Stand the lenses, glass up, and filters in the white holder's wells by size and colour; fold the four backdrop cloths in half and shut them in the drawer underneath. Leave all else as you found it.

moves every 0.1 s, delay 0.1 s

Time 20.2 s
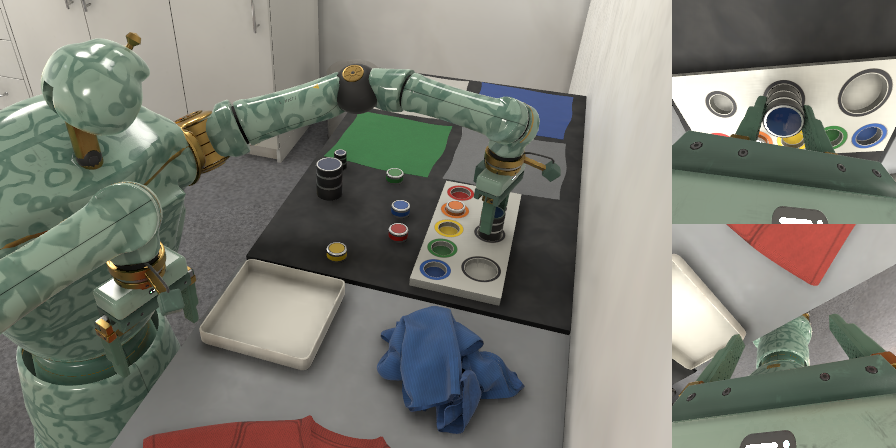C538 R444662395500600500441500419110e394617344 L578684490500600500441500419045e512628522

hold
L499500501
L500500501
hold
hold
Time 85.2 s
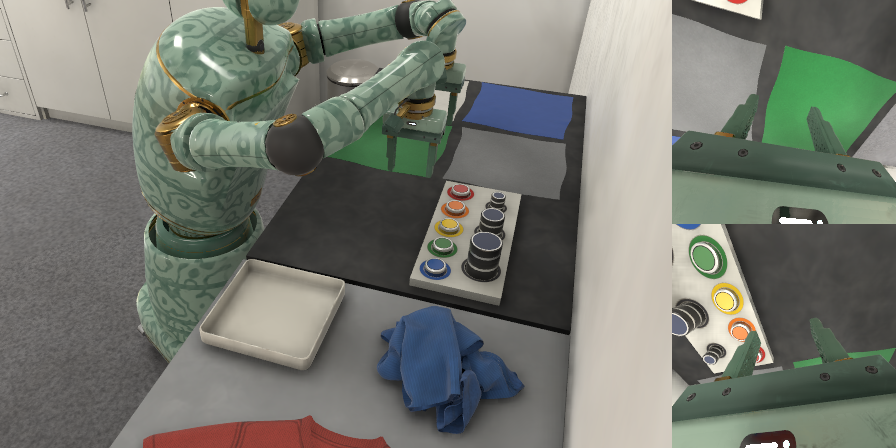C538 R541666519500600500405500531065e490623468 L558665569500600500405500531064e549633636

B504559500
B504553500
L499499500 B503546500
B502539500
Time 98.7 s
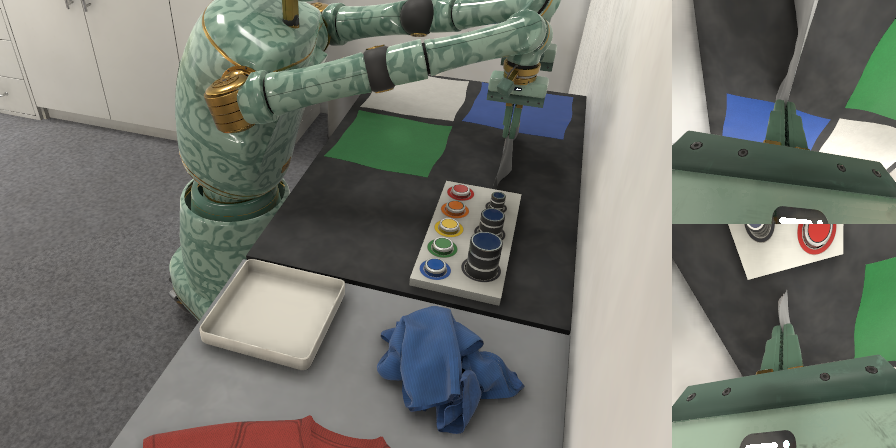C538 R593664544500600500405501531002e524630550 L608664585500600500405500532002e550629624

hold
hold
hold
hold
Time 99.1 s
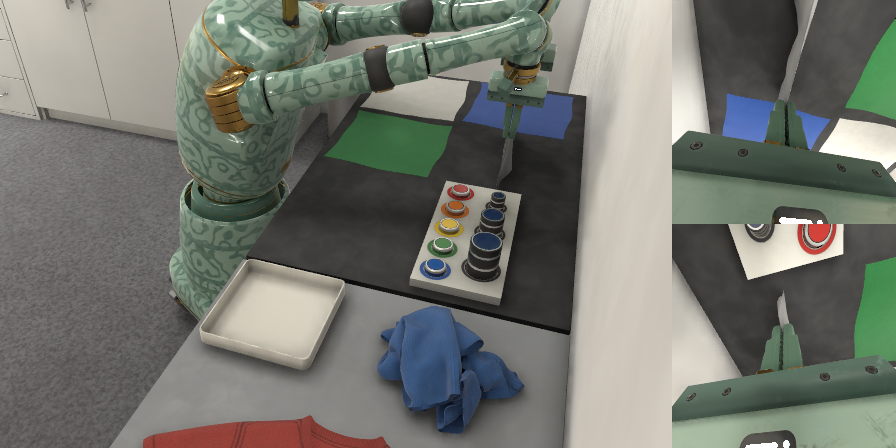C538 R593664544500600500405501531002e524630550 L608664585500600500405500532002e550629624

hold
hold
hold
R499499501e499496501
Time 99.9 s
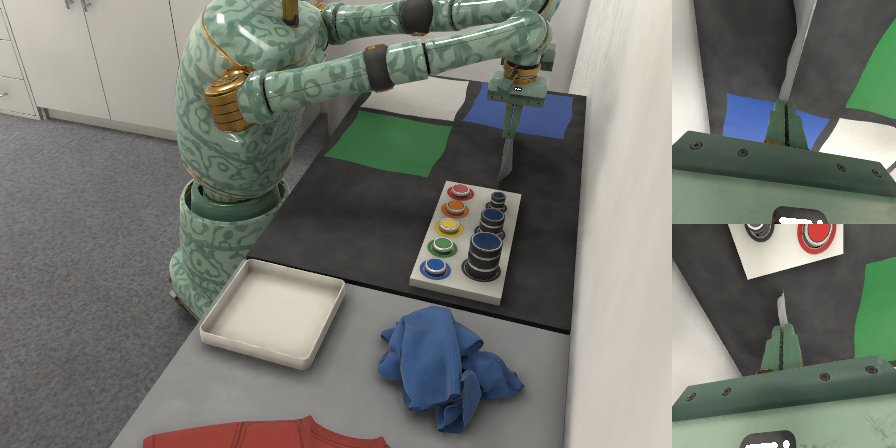C538 R593664544501600499405501531002e523629548 L608664585500600500405500532002e550629625

R495504502e496506449 L496504501e513518516
R491502502 L492505502e515522519
R486504504501500499500 L487505504e515523524
R486508506501500499500 L486507506500500499500e514518527
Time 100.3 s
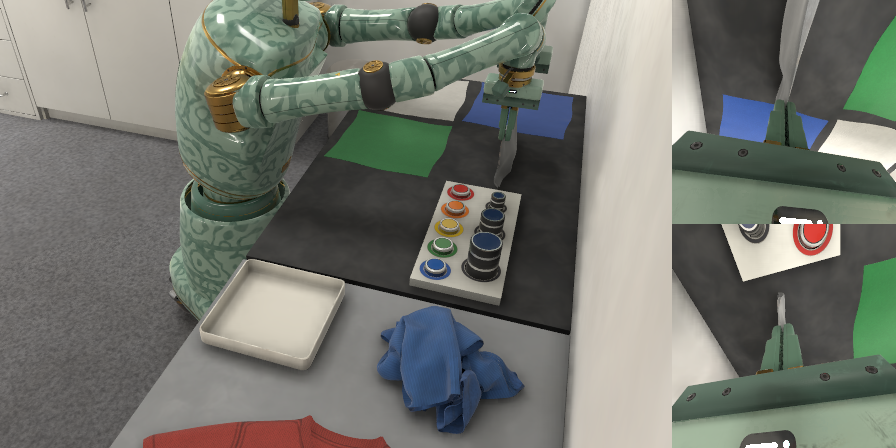C538 R590666545501600499405501532002e522632529 L605666586501600500405501532002e557638633

R487510505500500499500e492506473 L487510505500500499500e511512528
R486509505500500498500e492503476 L486509505499500499500e510508527
R485508505499500497500 L485509505498500498500e509507525
R486509505499500497500 L486510505499500498500e506505524
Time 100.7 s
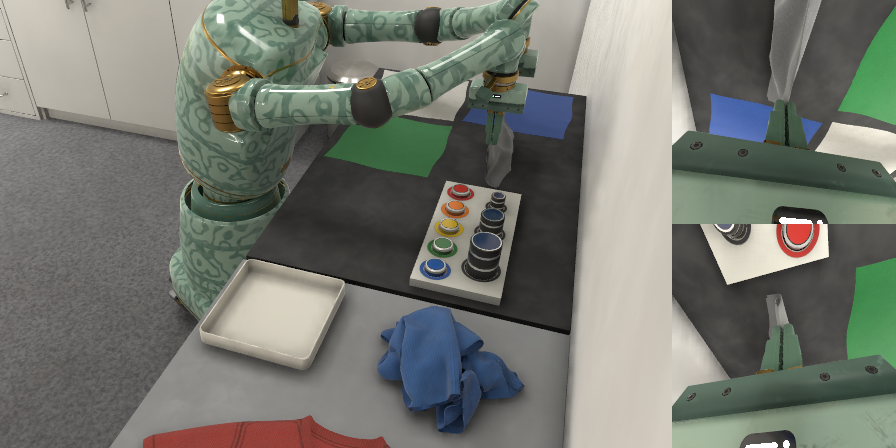C538 R584670547505600498405505532002e518635518 L599670588505600499405505532002e562643646

R487509505499500497500 L487510505499500498500e504503523
R487510504500500497500 L487510504499500497500e503503521
R488510504499500497500 L487510504499500497500
R488510504499500498500 L488510504499500498500
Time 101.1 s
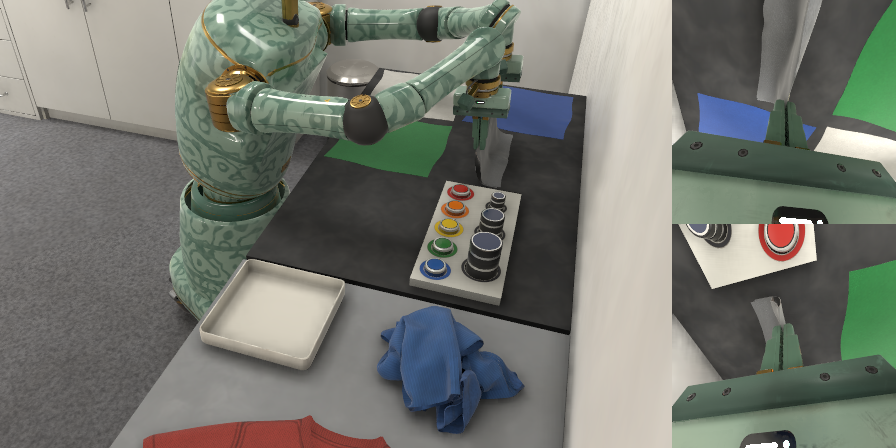C538 R579675549510599497406511532002e515640511 L594674590510599497406510532002e563645654

R488510505499499498500 L488511504499500498500
R488510504499499497500 L488510504499500497500
R488510504499500497500e493505489 L488510504499500497500
R488510504499500497500 L488510504499500498500
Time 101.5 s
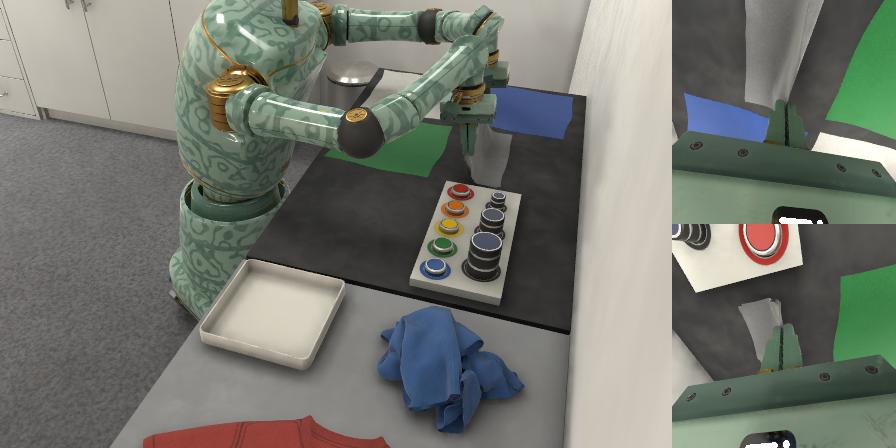C538 R574679550514599495406515531002e513644506 L589679592514599496406515531002e564649660

R488510505499500497500 L488510504499500498500
R488510504500500497500 L488510504499500497500
R488510504499500497500 L488510504499500497500
R487510504499500498500 L488510504499500497500
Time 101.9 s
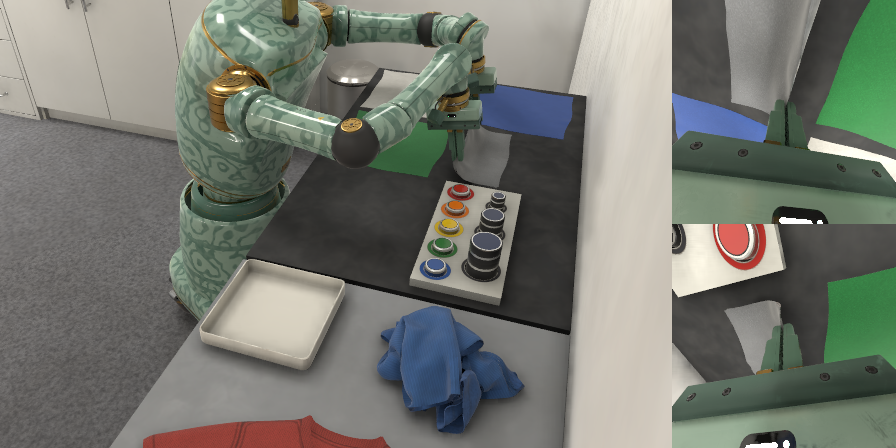C538 R569684552519598494407520531002e511648503 L584684593519598494407519531002e564653664

R488510505499500498500 L488510504499500497500
R489509504499500497500e496503494 L489509504499500497500
R490508503499500497500e496500494 L490509504499500498500
R491506503e496501495 L492507503499500498500
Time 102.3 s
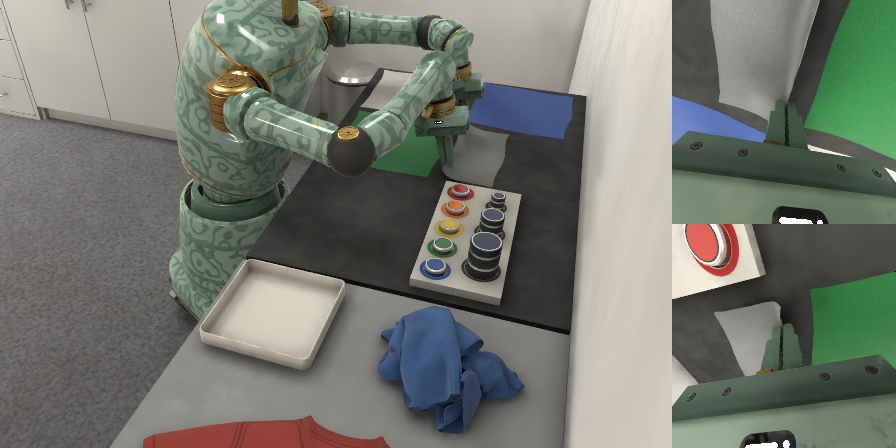C538 R564689554523597492408525531002e509649500 L579689595523597493408524531002e564656668

R493505503500500499500 L493505502
R495504502 L494503501
R497503501500500499500 L496502501500500499500
hold
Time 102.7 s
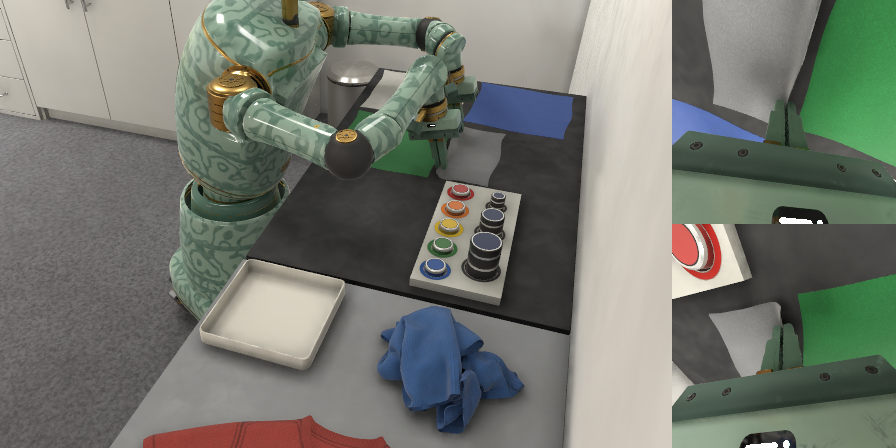C538 R562691555524597492408526531002e508650500 L577691595524597492408525530002e563657669

hold
R499499500
hold
R499499500499500500513 L500499500500500500513
R499498500 L500498500
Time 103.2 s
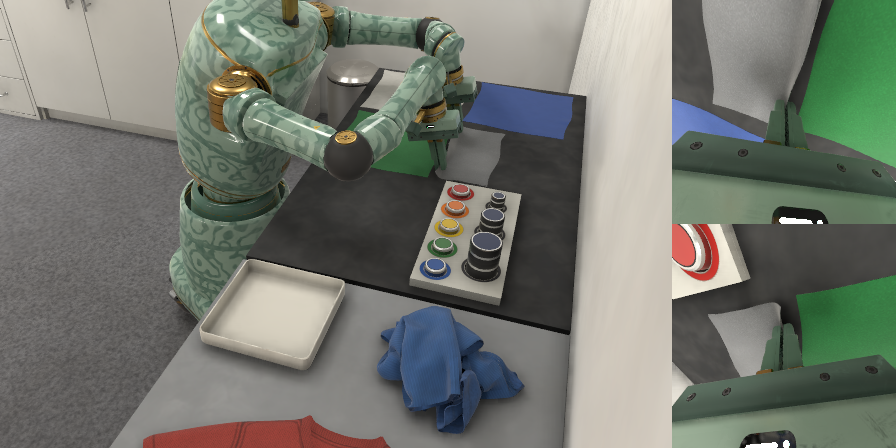C538 R562691555525597492408526531002e508651499 L577691596525597492408526530005e563657669

R500497500500500499525 L499497500500500500516
R500496500 L499497500
R499496500500500500516 L499497500500500500515
R499496501 L499497501
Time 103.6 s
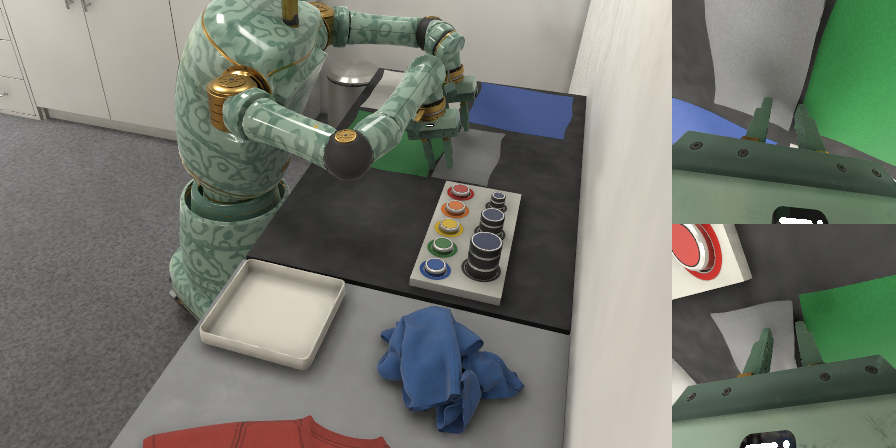C538 R562690554525596492409527531046e508650499 L577690596524597492408526530046e564657669

L499497501
hold
R500499500
hold
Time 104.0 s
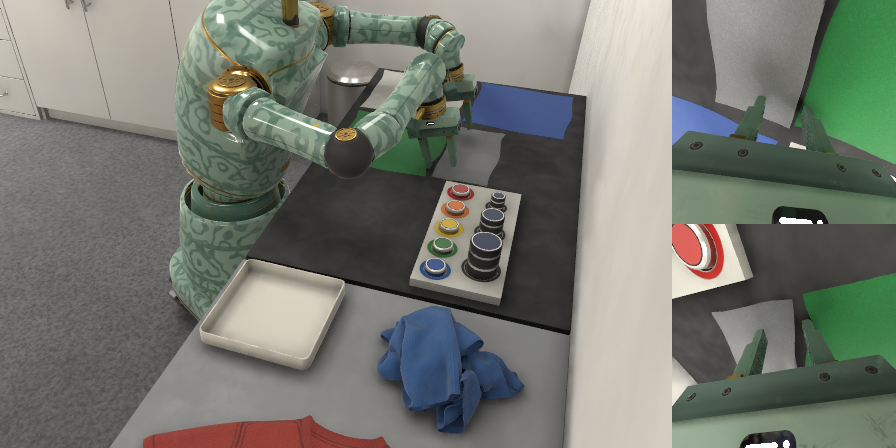C538 R562689555525596492409526531046e508649499 L577689596524597492408526530046e564656669

R499499500
hold
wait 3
R498490500501500503505 L498490501500501502506
R498480500502500506513 L498480502501501505514
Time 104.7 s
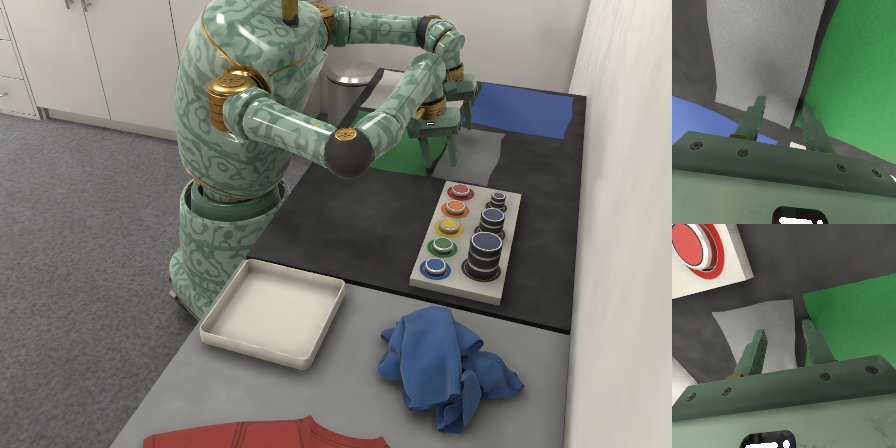C538 R562689555525596492409526531046e508649499 L577689596524597492408526530046e564656669

R505474498502500509500 L504474499503500509500e501479490
R513473494503500511505 L513473495504500511504
R520478492504500511500 L520478493504500511500
R522484491503500509500 L521483493503500509500
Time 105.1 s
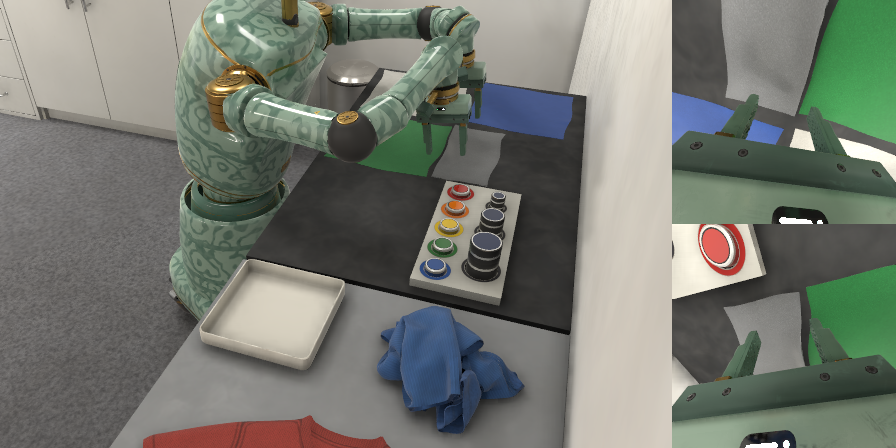C538 R565678553510599496406511531064e511639505 L581678595510599496406511532064e564645663

R519488493502500507500 L518488494502500507500
R513491495501500504500 L513491496502500505500
R506495497 L506495498
R501498499500500500500 L501498499500500500503
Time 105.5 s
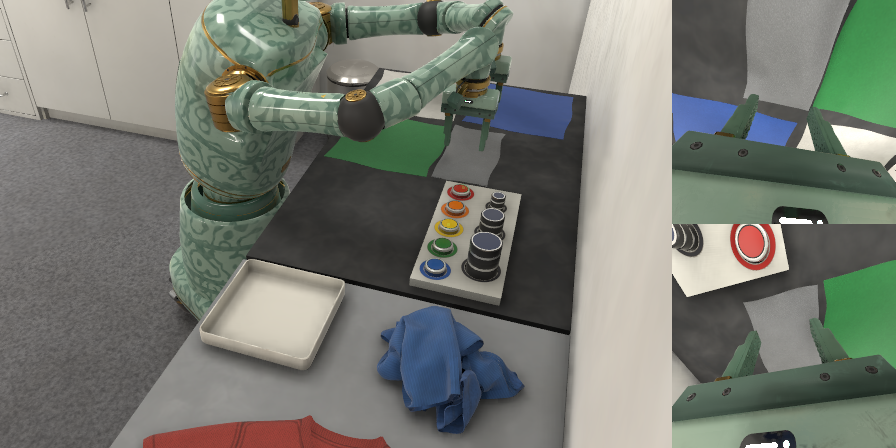C538 R572673550501600499405501531064e514635510 L587674593500600500405500532064e563641657

hold
hold
hold
hold
B500503500
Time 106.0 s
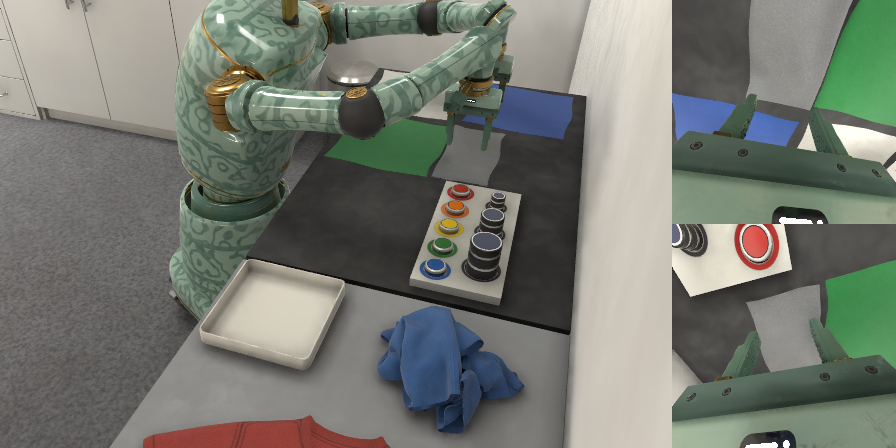C538 R573673550500600499405501531064e514635510 L588673592499600500405500532067e563641656

B500512500
B501523500
B501534500
B501545500
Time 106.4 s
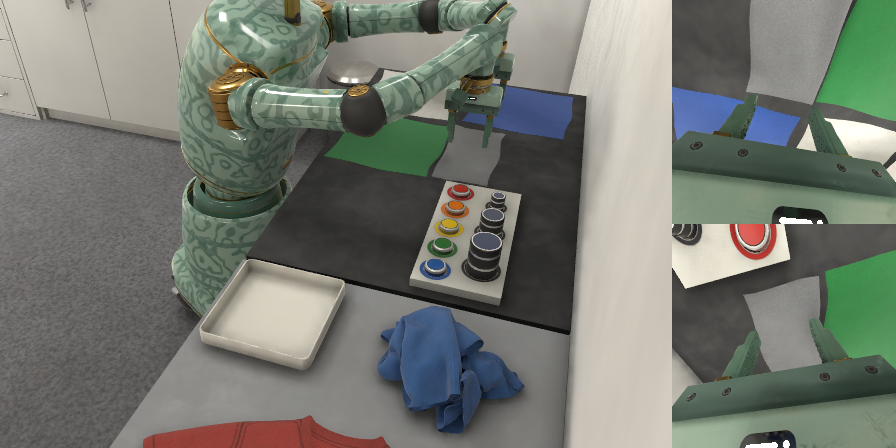C538 R575673557501600500405501531064e517635519 L590673599500600500405500532067e566641665

B502553500
B502559500
B502562500
L499499501 B502564500
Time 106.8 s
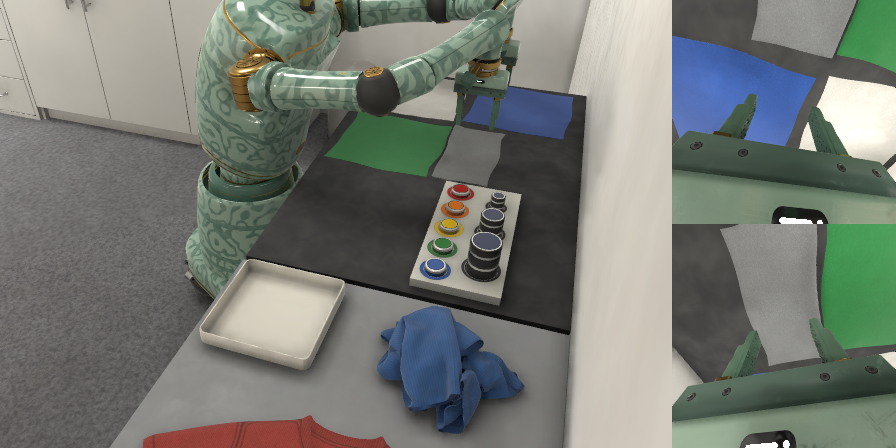C538 R584673579500600500405501531064e526635543 L599673622500600500405500532067e575641689

B501562500
B501559500
B502552501
B501544500
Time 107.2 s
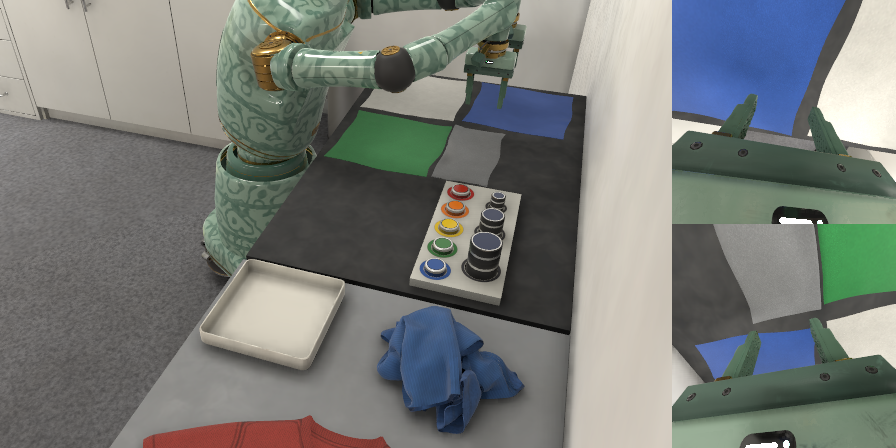C538 R591673602500600499405501531064e533635562 L606673644499600500405500532067e582641708

B501534500
B501522500
B500509500
hold
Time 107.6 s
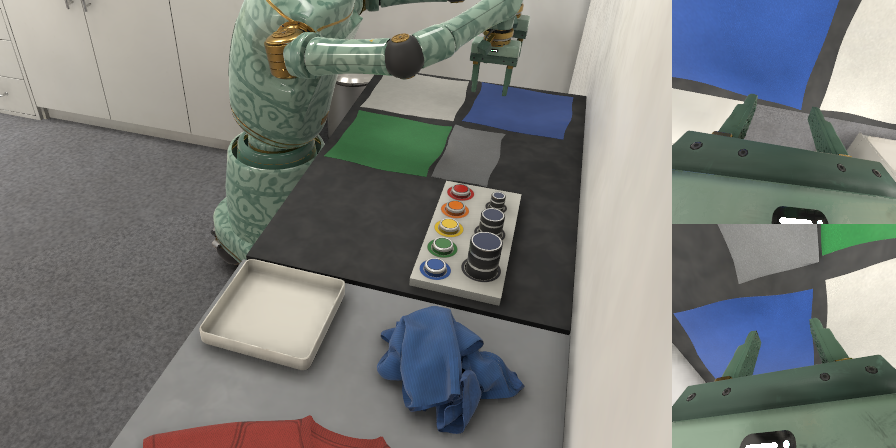C538 R597673617500600499405501531064e538635577 L612674659499600499405500532067e587641723

hold
hold
hold
hold
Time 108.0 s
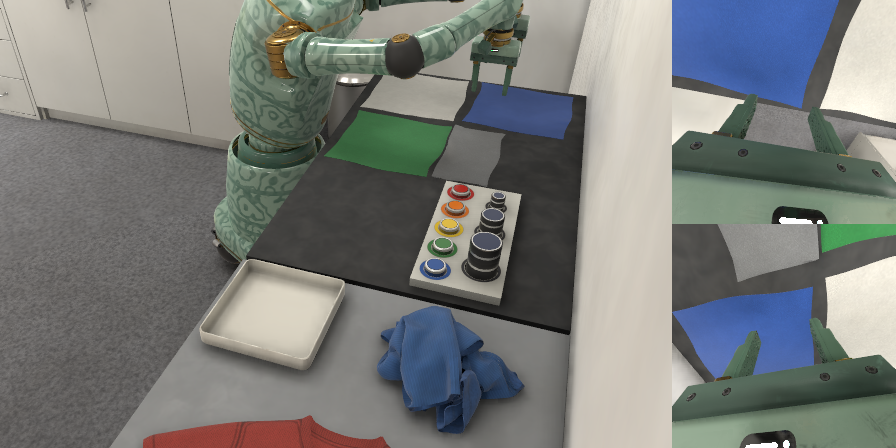C538 R597673617500600499405501531064e538635577 L612673659499600500405500532067e587641723

R504501498 L504502498
R510504496500501500500 L511505495500501500500
R516508493500502500500 L518508492
R521510491500502500500 L522509490500501499497
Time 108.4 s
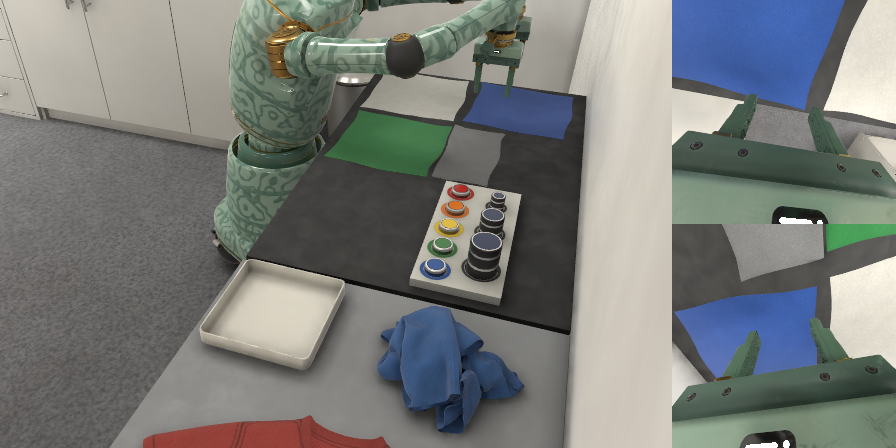C538 R600675615500600500405500532064e540635579 L615675657499600500406499533067e587643718

R525511489500502500500 L527511488500502499500
R526512489500502500500 L529513487500502499500
R521516491 L523517490
R514519494500501499500 L515520493500501499500
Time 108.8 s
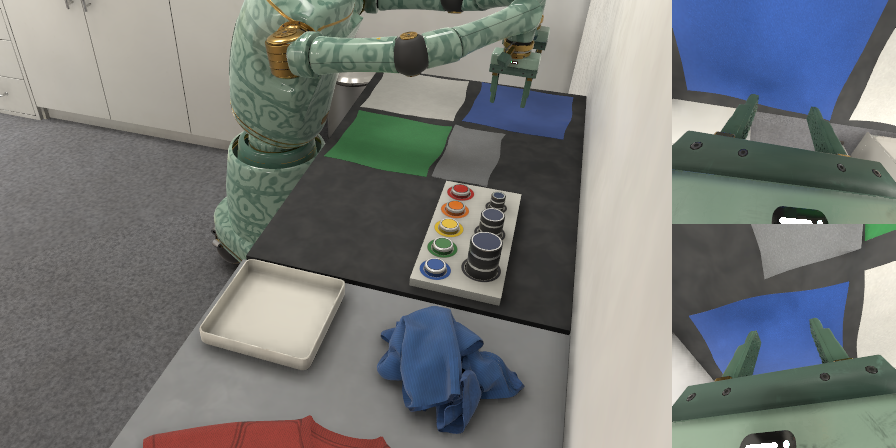C538 R611680611499600500406499535064e544638588 L627681652499600500406499535064e584646705

R507519497 L508520496
R502517499 L503519499
R500514500 L501515500
R500510500 L500511500
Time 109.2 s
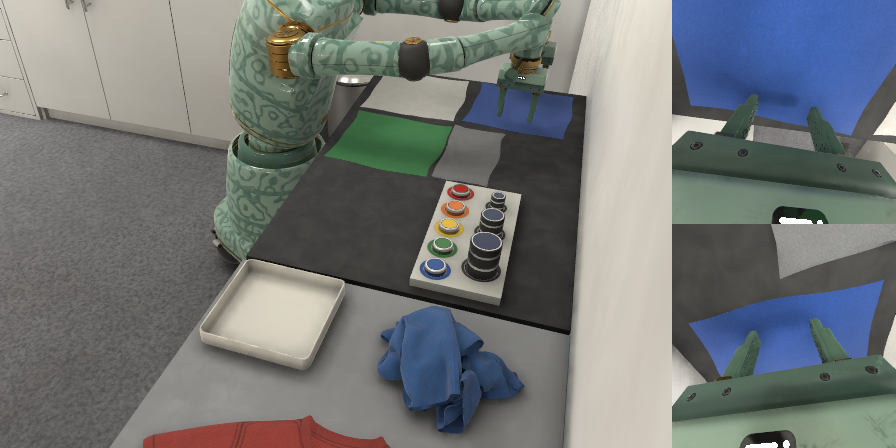C538 R614688609500600501407499536064e545642588 L630689651499600500407499536064e583649703

R499507500 L499506500
R499503500 L499504501
R499501500 L500502501
R499502500 L500501500
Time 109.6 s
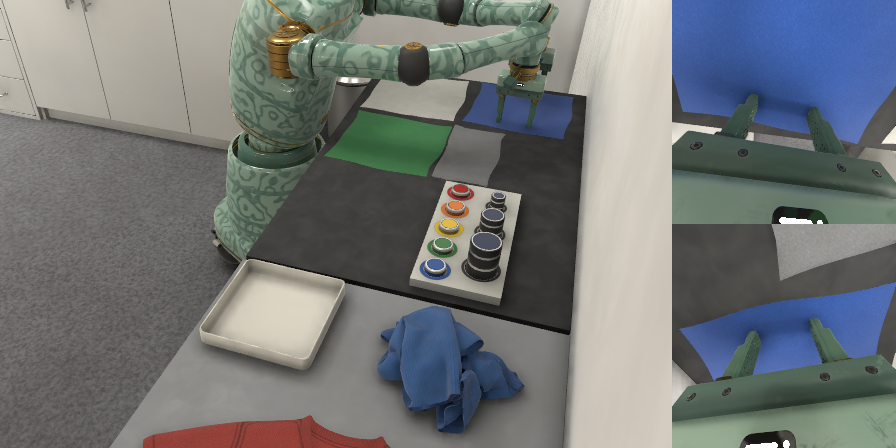C538 R614691609500600500407500536064e545644588 L630693651500600500407500536064e583652704

hold
hold
R500502501500500500490 L499502500500500500490
hold
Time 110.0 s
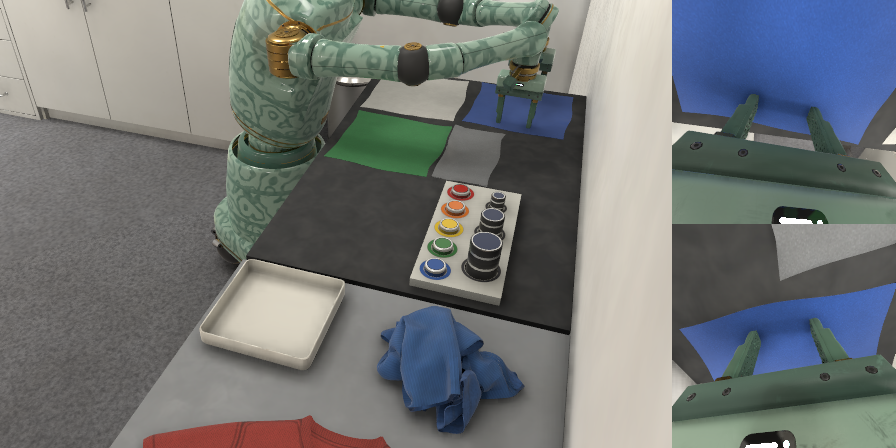C538 R614692609500600500407500536063e545644588 L630693651500600500407500536064e583652704

R500502500499500501497
hold
R499502500500500500500 L500501500
R499502500500500500490 L500501500500500500490
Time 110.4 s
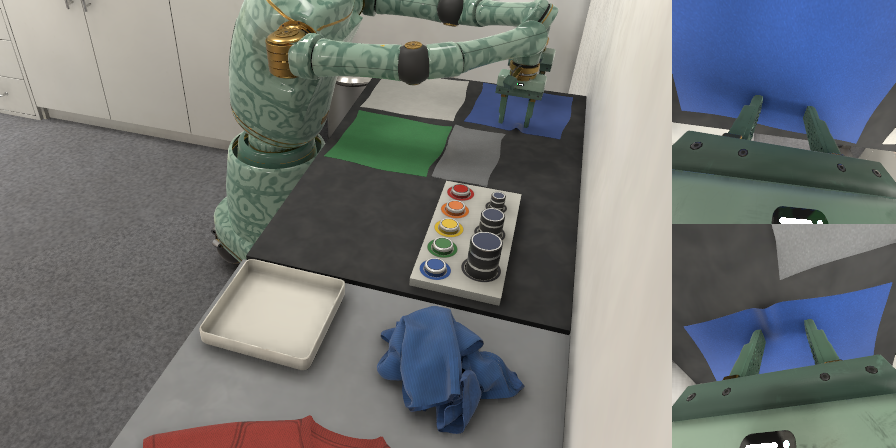C538 R614692609500600500407500536052e545644588 L630693651500600500407500536054e583652704

R500502500500500500490
R500502500
hold
hold
R500502500500500500490 L500502500500500500490
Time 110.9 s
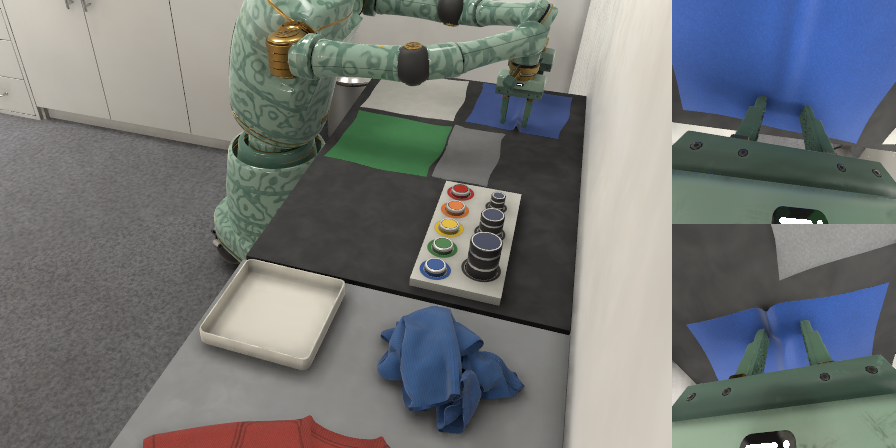C538 R614692609500600500407500536042e545644588 L630693651500600500407500536044e583652704

R500502500500500500490
R500502500500500500490 L500501500500500500497
hold
R500502500500500500497 L500502500500500500490
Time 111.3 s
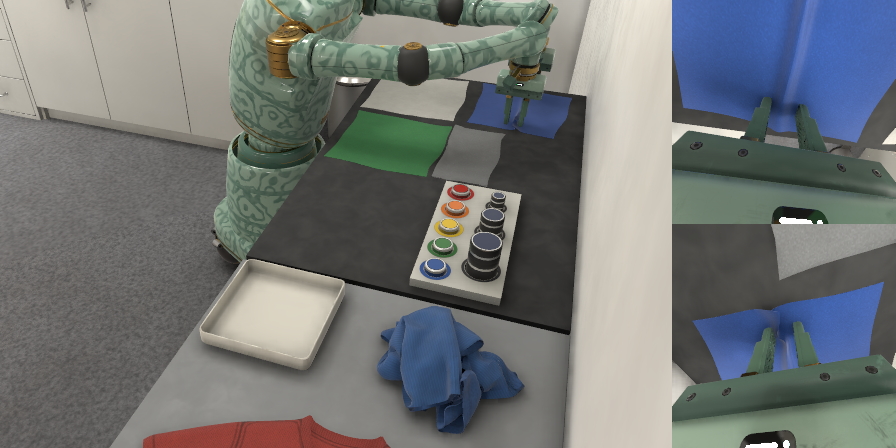C538 R614692610500600500407500536025e545644588 L630693651500600500407500536032e583652704

L500502500500500500490
hold
hold
R500502500500501501490 L500501500500500500490
R500502500500501501490
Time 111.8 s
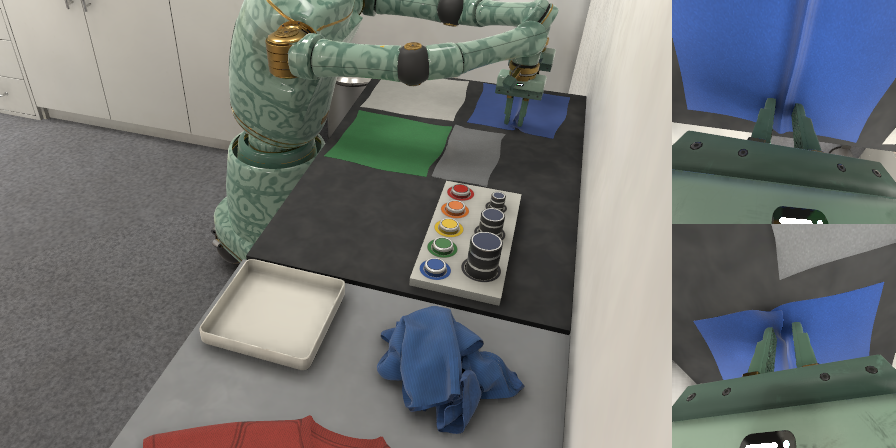C538 R614692610500600500407500536013e545644588 L630693651500600500407500536013e583652704

R499502500499500500500
hold
hold
hold
R499502500500500500494 L500502500500500500494
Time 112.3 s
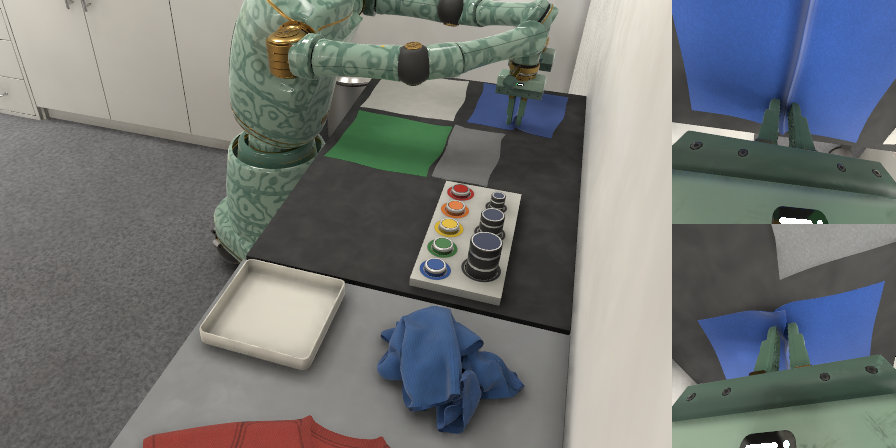C538 R614692610500600500407501536013e545644588 L630693651500600500407500536013e583652704

R499502500500500500494 L500502500500500500494
L499501500500500500495
hold
R499503499
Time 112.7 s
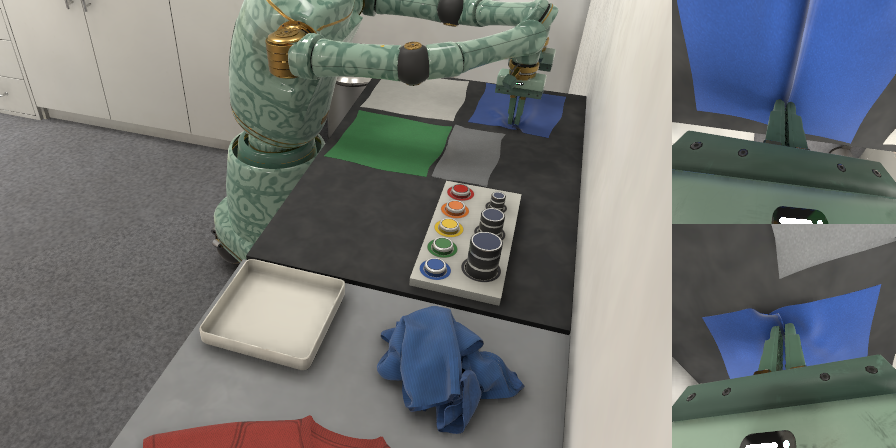C538 R614691610501600500407501536006e545644588 L630693651500600500407500536002e583652704

R499503499501500501490
hold
hold
hold
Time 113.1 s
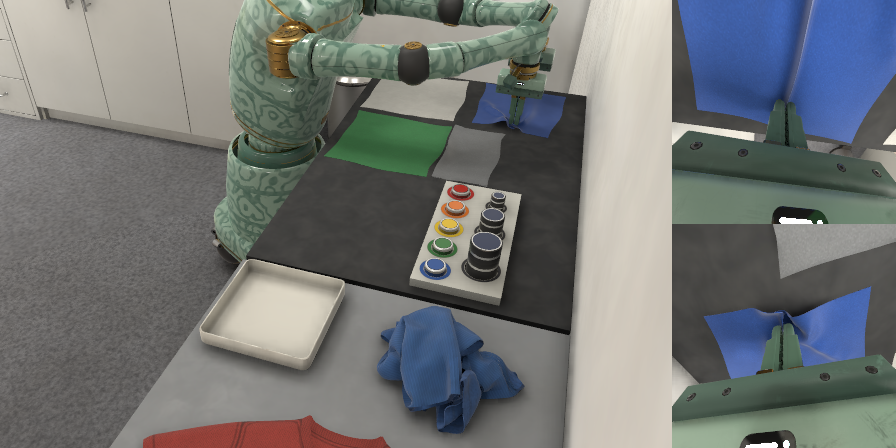C538 R614691610501600500407501536002e545644588 L630693651500600500407500536002e583652704

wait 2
R498500499 L500498500
R498496499 L500493500
R499489499 L499487500
R499483500 L499482501
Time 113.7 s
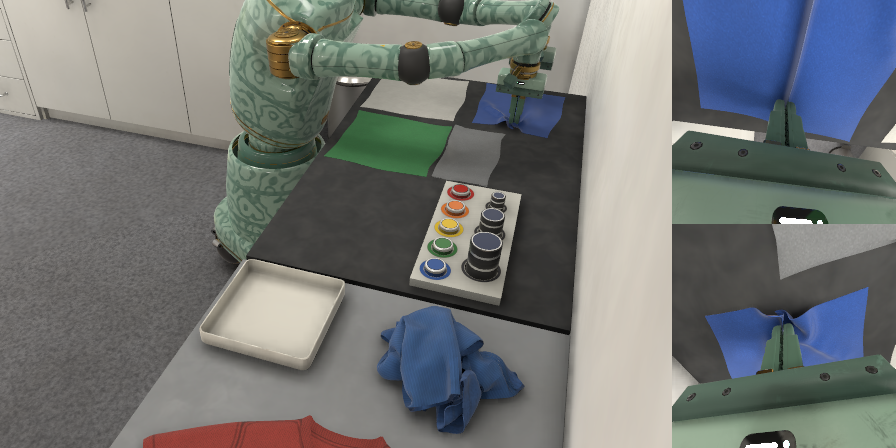C538 R614690609500600501407500536002e545643588 L630691651500600500407500536002e583652704

R499480501 L499479501
R499478500 L499478501
R499478500 L499478501
R499477500 L499478501
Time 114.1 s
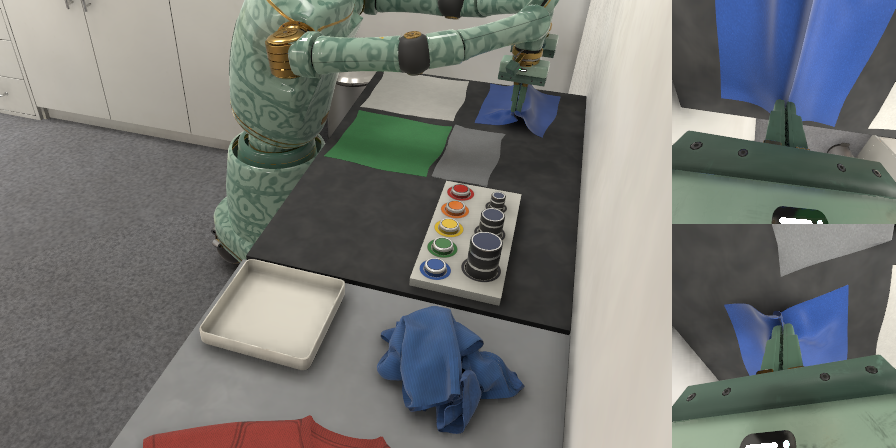C538 R614681609500600501407500536002e545638589 L630682651500600499407500536002e583646703

R498478500 L499478500
R498478500 L498478501501500500500
R498479501 L497479501
R497481501 L497481501
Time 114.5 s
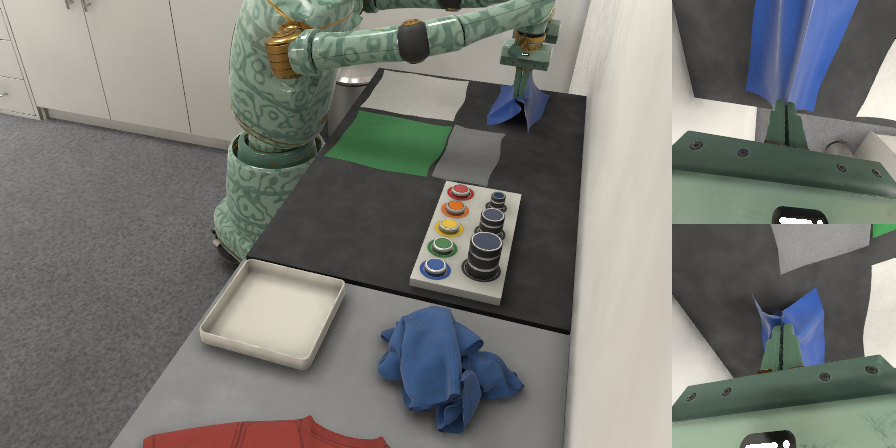C538 R613670610500600501407500536002e544631593 L630671651500600500407500536002e581638700

R497484500 L498484501
R498486500 L498486501
R498489500 L498489501
R499493500 L499492501
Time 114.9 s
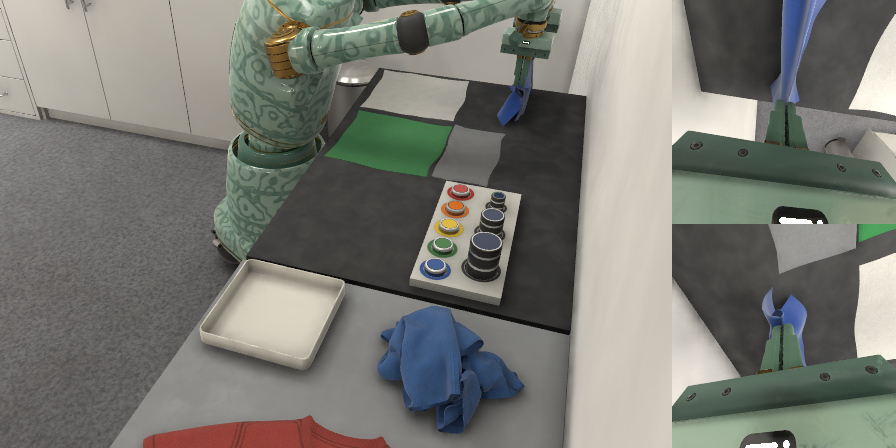C538 R613665610500600501407500536002e544628594 L629666651500600500407500536002e580635699

R499496500
hold
hold
hold
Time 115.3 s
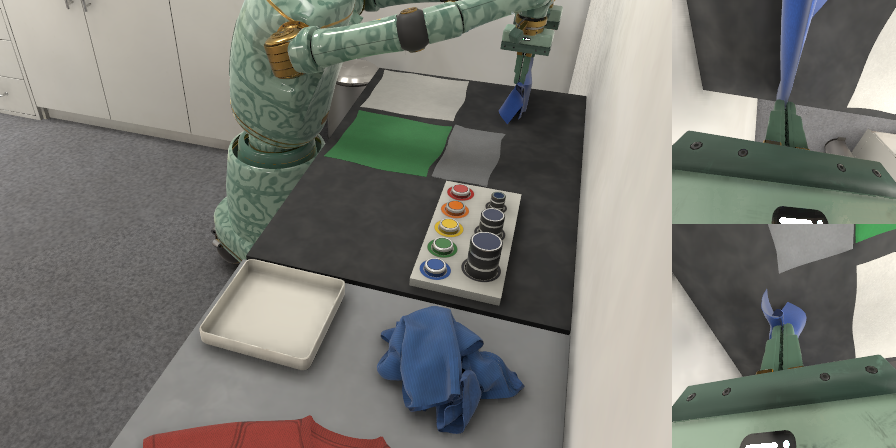C538 R612664610500600501407500536002e544627594 L629665651500600500407500536002e579634698

hold
hold
hold
hold
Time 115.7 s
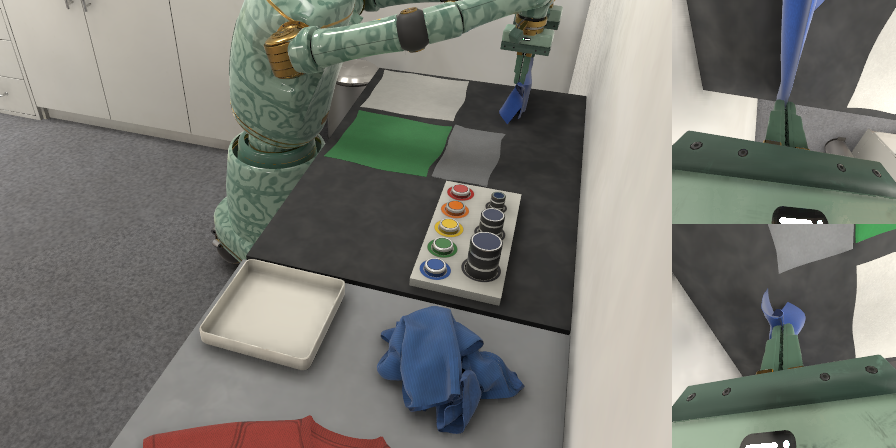C538 R612664610500600501407500536002e544627594 L629665651500600500407500536002e579634698

hold
hold
hold
hold
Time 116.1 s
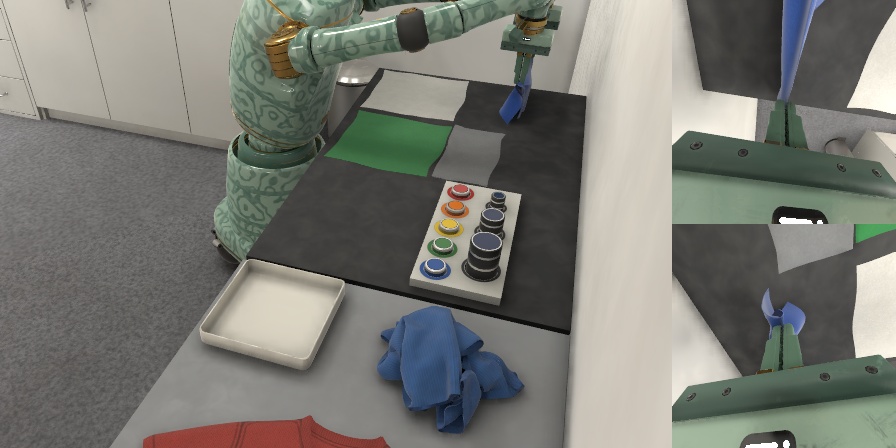C538 R612664610500600501407500536002e544627594 L629665651500600500407500536002e579634698

hold
hold
hold
hold
R497501501 L497501501
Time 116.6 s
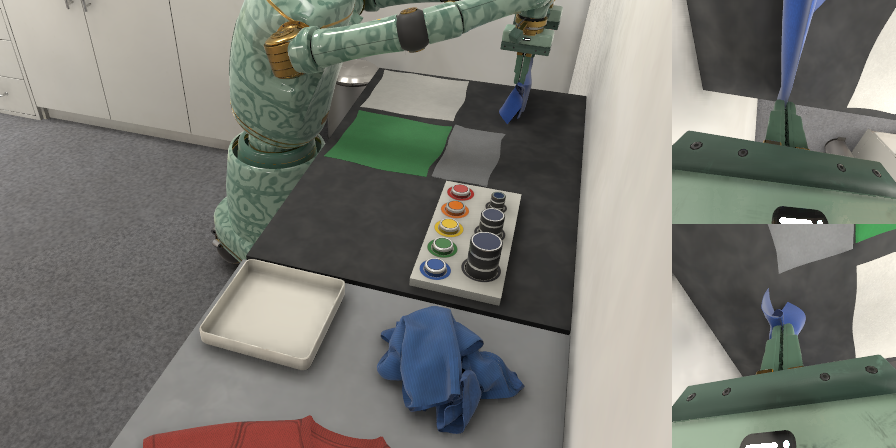C538 R612664610500600501407500536002e544627594 L629665651500600500407500536002e579634698

R495503502499500500500 L494502502
R492505503 L492505504500499500500
R490506503e497508484 L489507505
R489508504499500499500 L487508505499500499500
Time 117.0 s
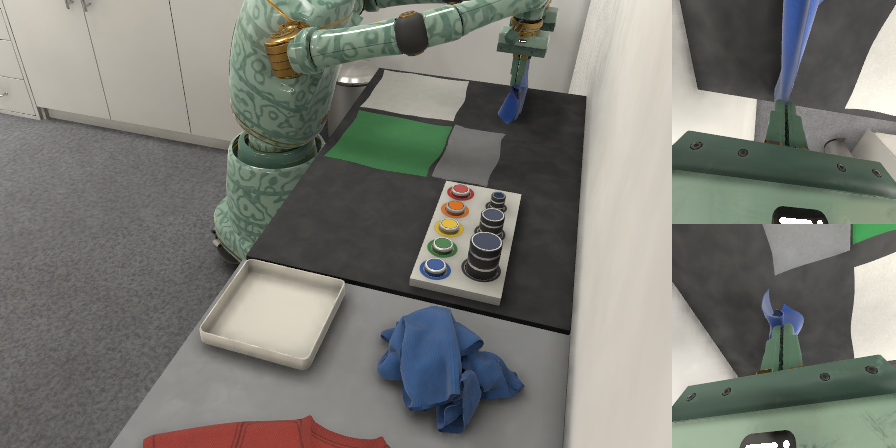C538 R610666611500600500407500536002e542629589 L626667652501600500406501535002e583637705

R488509504499500497500 L487508505499500498500
R487508505499500496500 L486508505499500497500
R486508504499500497500 L486509505499500497500
R487509504499500497500 L487510505499500497500
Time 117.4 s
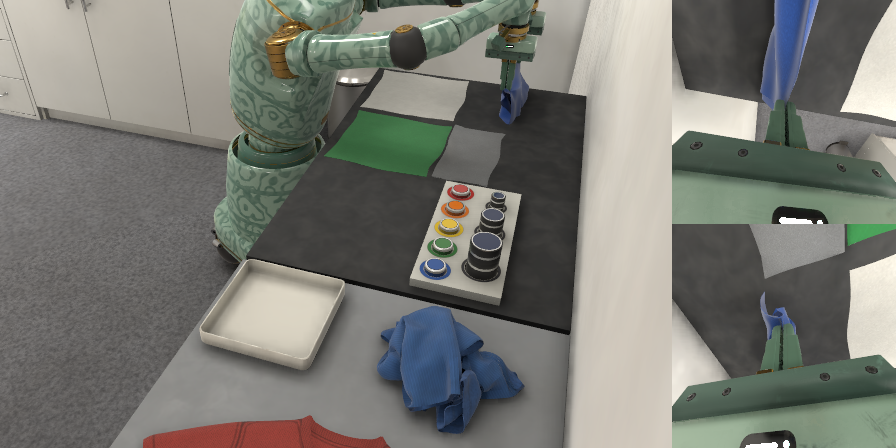C538 R605670613505600498407505536002e540632582 L621670654505600499407505535002e586641713

R488510504499499497500 L487510505499500498500
R488510504499499498500 L487510505499499498500
R488510504499499498500 L487511505499499498500
R488511504 L488511505499499498500
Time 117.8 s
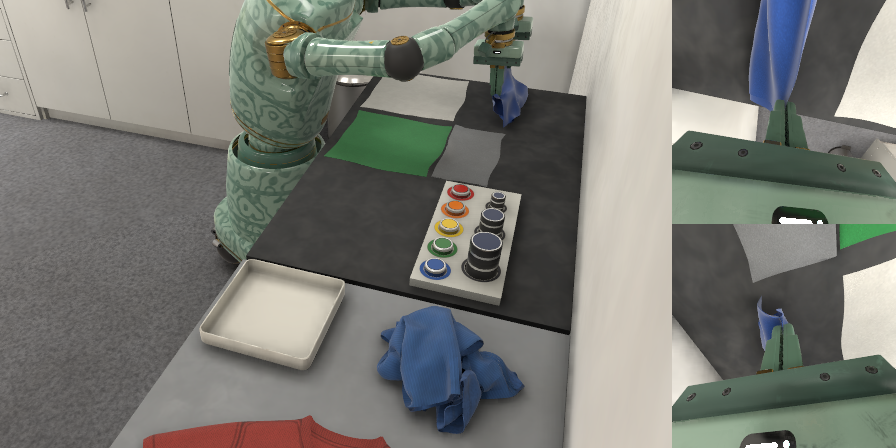C538 R599675614510599496407510534002e537637574 L615676656510599497407510534002e587647722

R489510504499500498500 L488510504499499498500
R489511504499499498500 L488511504499499498500
R488510504499499498500 L488511505499499498500e500512509
R488510504499499498500 L488511505500500498500
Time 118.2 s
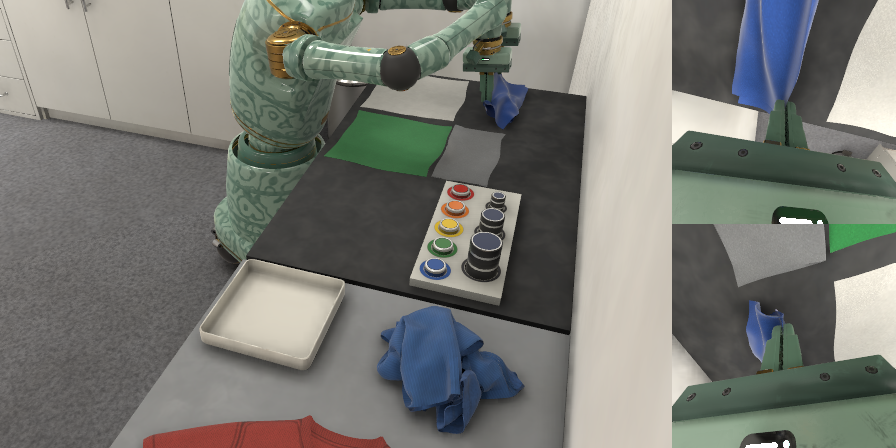C538 R595680616513599495407514533002e535640571 L610681658513599495407514533002e588651727

R489511504499499498500 L488510504500500498500
R489511504500499498500 L488510504499499498500
R488510504500499498500 L487511504499499498500
R489509503499500498500 L488510504499499498500
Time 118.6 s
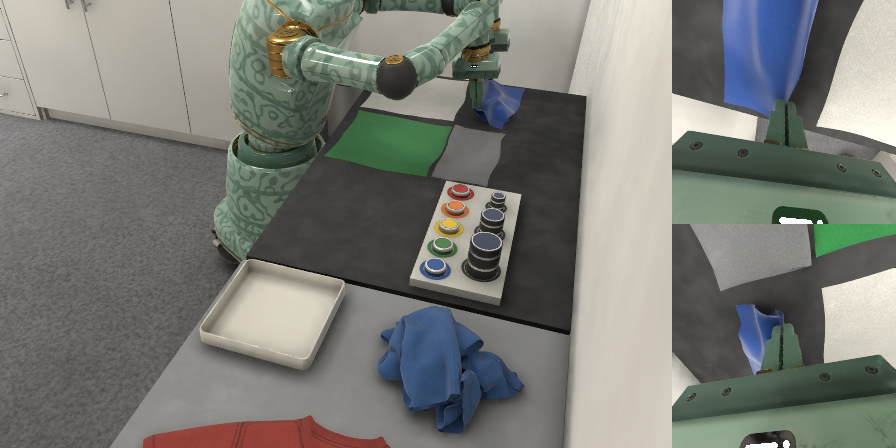C538 R590685618516599494407517532002e533644567 L604686660516598494407517532002e588655731

R490509503499500498500 L490509504500499498500
R491508503499499498500 L491508504500499498500
R493506502 L492506503
R494504502500500499500 L494504502499500499500
